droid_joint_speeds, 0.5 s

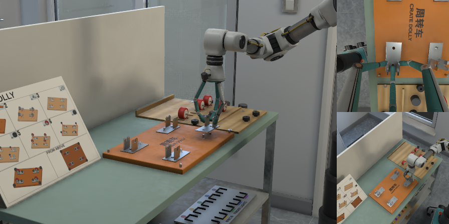R joints 51 30 -69 116 59 -99 120, 485 -36 73, 2 7 -100, 72 -69 -4, 19, tips 0 -23 199, 20 14 199, 0 0 192. Torso joints 469. Base. Camera 166 1819 636, 24 -93 -27, -97 -25 0

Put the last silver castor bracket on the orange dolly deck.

[-0.01, -0.02, -0.04, -0.03, -0.06, 0.02, -0.05, 0.98, 0.000, 0.000, 0.000, 0.000, 0.000, 0.000, 0.000, 0.000, 0.000, 0.000, 0.000, 0.000, 0.000]
